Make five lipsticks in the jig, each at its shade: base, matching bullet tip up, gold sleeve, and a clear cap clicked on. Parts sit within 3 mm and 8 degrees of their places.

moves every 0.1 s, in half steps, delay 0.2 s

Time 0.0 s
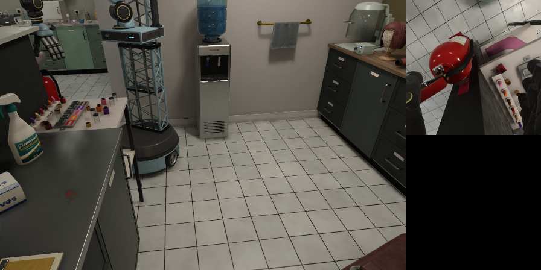C530 R271593656501600500591499458152t500408676i530590678m500590678r470590678e300443734

hold
Ri500503499r500503499
Ri500513494r500513494
Ri500520490r500520490
Ri500528482r500528482
Ri500522485r500522485
Ri500515489r500515489
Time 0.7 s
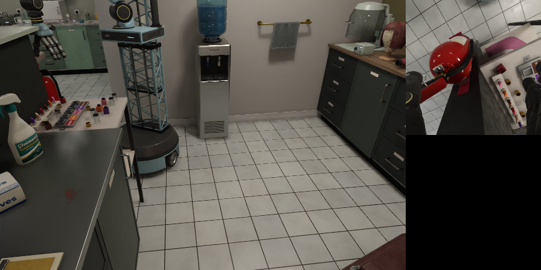C530 R271593656501600500591499458152t500408676i530609669m500590678r470609669e300443734

Ri500508494r500508494
hold
hold
R509500505t500504500m500497500
R522500516t500507500m500493500
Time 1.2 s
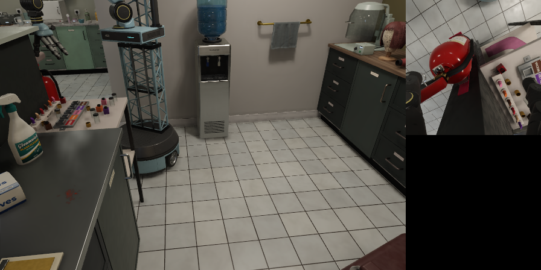C530 R271593656501600500591499458152t500407676i530624658m500590678r470624658e300443734

R546502524t500510500m500490500
R573504530t500511500m500489500
R592508522498496500500t500510499m500490499
R601512505496492500500t500508499m500490499
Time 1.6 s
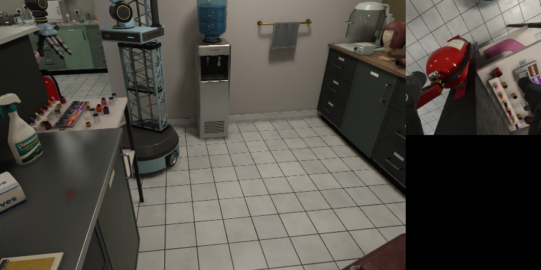C530 R277594660500600500591500458142t500416676i530624658m500581679r470624658e303441735

R599520483494490501500t500507499m500490499
R595524461492488501500t500506500m500489500
R585528444492486501500t500507500m500489500
R576528433492486499500t500507500m500488500
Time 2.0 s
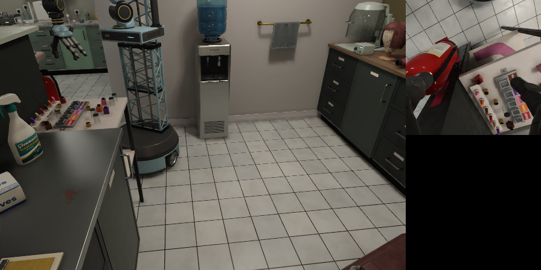C530 R298597659499600496593499463120t500425676i530624658m500569678r470624658e312438734

R563530422492486499500t500508500m500488500
R555532417492488499500t500509500m500488500
R546534412492490501500t500509500m500488500
R536534410494492501500t500509500m500488500
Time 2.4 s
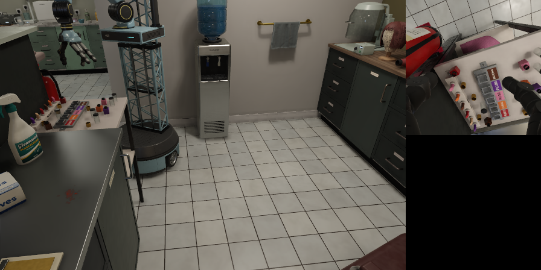C530 R313603644500600491596498473099t500433676i530624658m500555678r470624658e314441723

R527530417496494500500t500509500m500488500
R518526430t500509500m500488500
R512518449498498500500t500509500m500488500
R507510467t500509500m500489500
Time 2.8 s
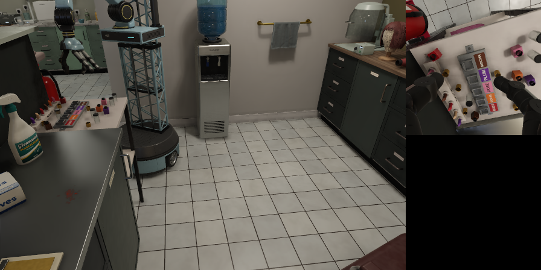C530 R321611624500599488598497478072t500444676i530624658m500539678r470624658e314452705

R500504482t500510500m500495500
R499502494t500512500m500496500
Rt500512500
Rt500512500
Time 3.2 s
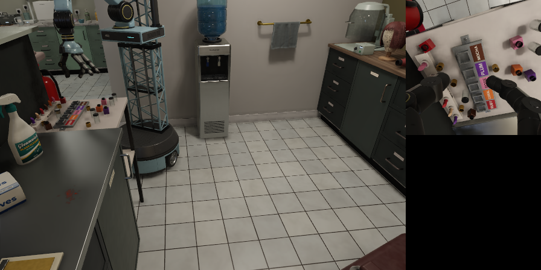C530 R322612619500599488598497479054t500452676i530624658m500530678r470624658e314454701

Rt500512500
Rt500505499i500500499m500492498r500500499
Rt500512496i500497503m500478493r500497503
R504502498t500502500i500501499m500501501r500501499
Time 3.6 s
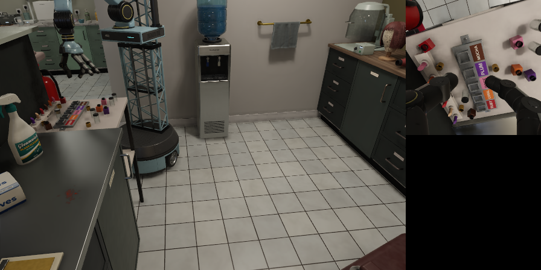C530 R322613620500599488598497479040t500466676i530624658m500528678r470624658e314454701

R515510489498500500500t500501500i500505496m500507502r500505496
R532522477498498500500t500498502i500504496r500504496
R551536461498496500500
R568546450496494500500i500501499r500501499
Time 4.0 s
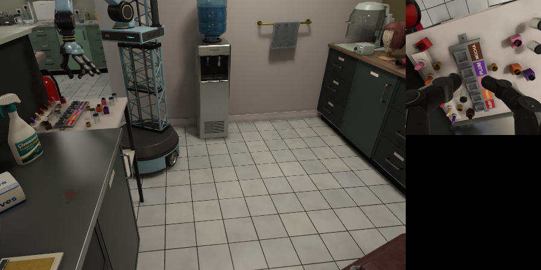C530 R324614618500599487598497479032t500470675i530624657m500525677r470624657e315455700

R577552443494492499500i500504497r500504497
R579552443494492499500
R575552443492490501500i500502498r500502498
R572552447492488501500
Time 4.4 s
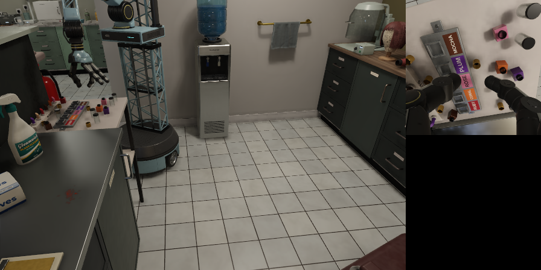C530 R338624607501599485599496483036t500469676i530624658m500528678r470624658e321462689

R564548456492490499500
R547540466494492499500
R528530479
R515518489496498500500
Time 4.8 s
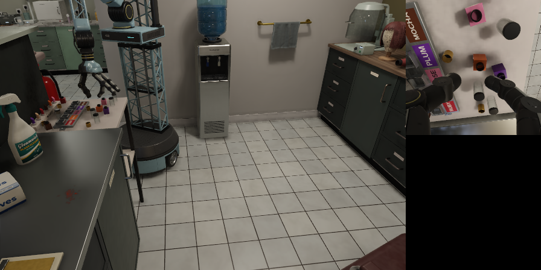C530 R353635597503598480599495491036t500469676i530625657m500528678r470625657e330472677

R506508495
R500502500
hold
hold
